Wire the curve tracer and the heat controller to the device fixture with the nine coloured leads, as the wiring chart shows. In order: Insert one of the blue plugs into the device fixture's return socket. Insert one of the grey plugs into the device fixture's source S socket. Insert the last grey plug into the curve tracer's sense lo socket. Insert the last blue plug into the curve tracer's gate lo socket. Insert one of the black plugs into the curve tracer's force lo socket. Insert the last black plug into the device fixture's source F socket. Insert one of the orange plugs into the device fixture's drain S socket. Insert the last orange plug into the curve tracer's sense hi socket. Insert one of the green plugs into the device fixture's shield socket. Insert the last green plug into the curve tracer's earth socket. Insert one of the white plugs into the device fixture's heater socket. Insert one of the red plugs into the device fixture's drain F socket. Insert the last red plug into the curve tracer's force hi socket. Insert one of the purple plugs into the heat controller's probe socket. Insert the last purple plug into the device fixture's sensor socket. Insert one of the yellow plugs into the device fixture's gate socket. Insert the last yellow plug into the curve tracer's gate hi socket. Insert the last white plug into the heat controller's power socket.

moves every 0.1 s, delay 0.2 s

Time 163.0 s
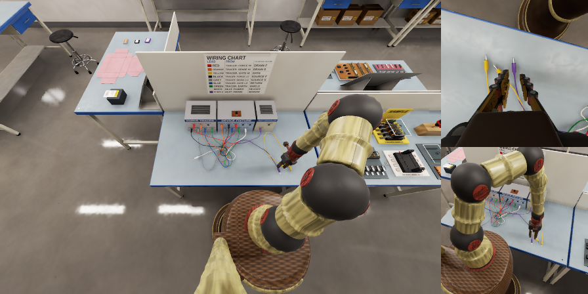C564 R602751339499600500404499473026e586582312 E500563

hold
hold
hold
R499508499500500499495
R499519499
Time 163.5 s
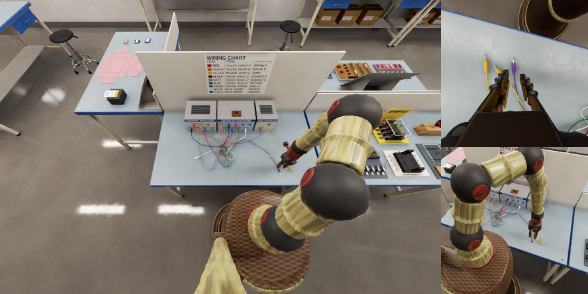C564 R602751339499600500404499473026e586582312 E500563

R499527499500500500500
R500527500
R500523499
R499515499
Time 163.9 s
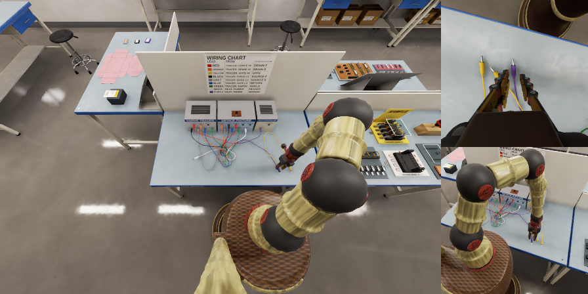C564 R602762339500600499404499473023e588592316 E500563

R499506499
hold
R499501499500500500479
hold
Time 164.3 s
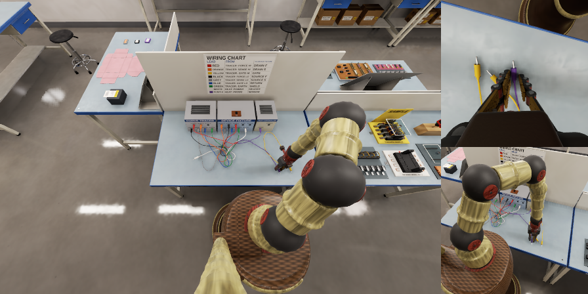C563 R602766340500600500404500473021e589595318 E500563

hold
R498500498
hold
hold
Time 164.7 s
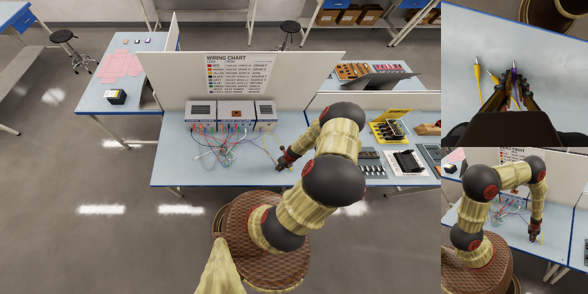C564 R602766340500600500404500473012e589596318 E500563

hold
hold
hold
hold
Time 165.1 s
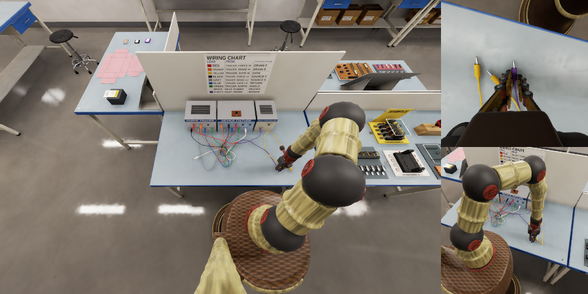C564 R602766340500600500404500473011e589595318 E500563

R497489499
R495477502500498500500
R490469511501489500500
R483468518500478500500
R479474522499468500500
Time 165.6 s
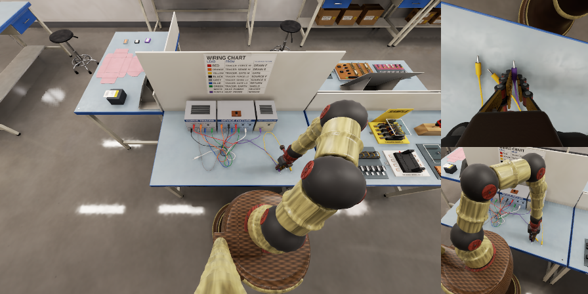C564 R600760340500600500405500470011e585589316 E500563

R479481523499462500500
R480486522500460501500
R481487522500460501500
R480488521500459501500
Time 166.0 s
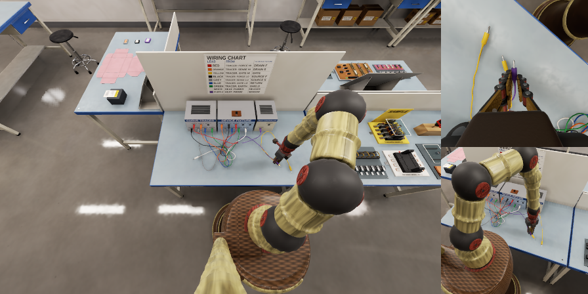C564 R593750350501600500430500428011e577582318 E500563

R480489522500459500500
R479490523501460500500
R479491523501460500500
R479491523500459500500
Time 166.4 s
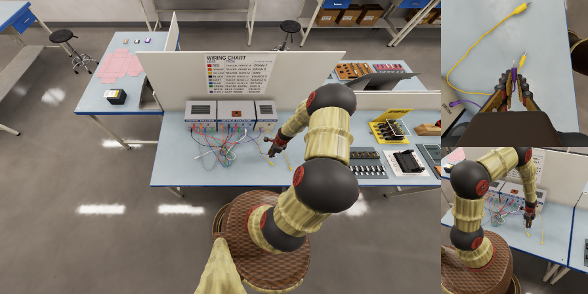C564 R584746360501600499484500401011e570581321 E500563

R479491522500459501500
R479492523500460501500
R480493523500460500500
R479494523500459500500
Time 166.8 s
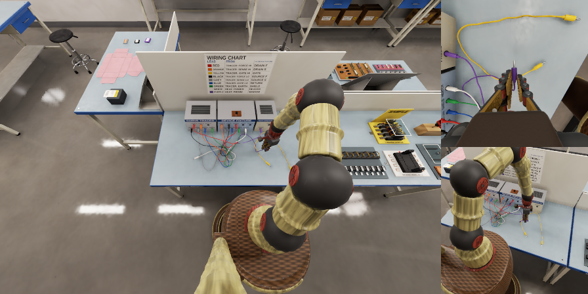C564 R575743370501600500544500410011e564580324 E500563

R479495523501459500500
R480496523501460501500
R479496524500460501500
R478497528500464500500
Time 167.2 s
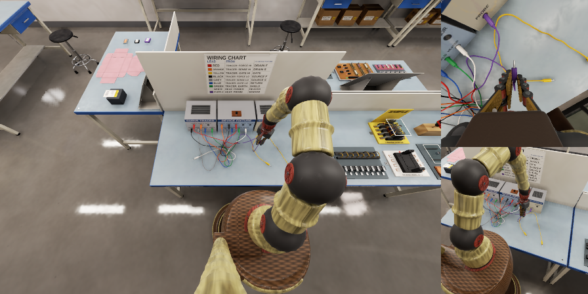C564 R566741380501600500587499452011e558582328 E500563

R477500533501470500500
R482506534501482501500
R490511532
R497509524
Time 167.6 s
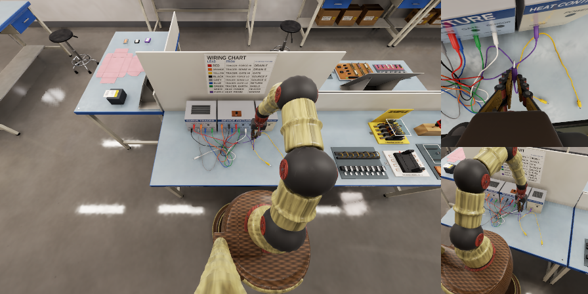C564 R557741394500600500600500499011e552588334 E500563

R500503516501500500500
R501498507
R501498500
hold
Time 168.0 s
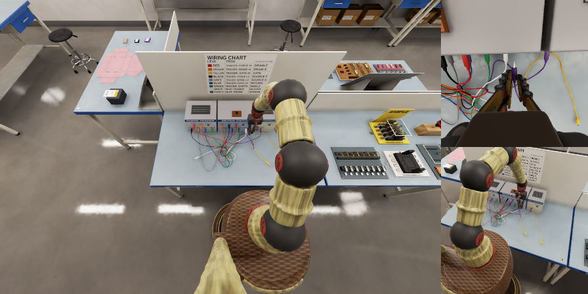C564 R555745403500600500600500501011e552593337 E500563

hold
hold
hold
R501499499
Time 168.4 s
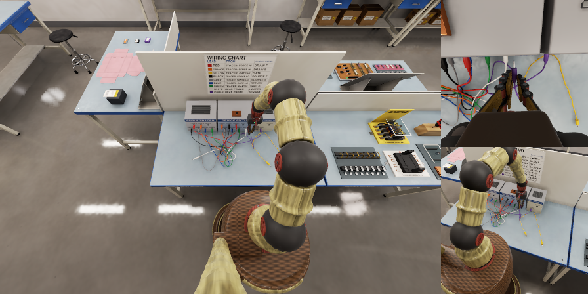C564 R555745403500600501600500501011e552593338 E500563

R502499499
hold
hold
hold
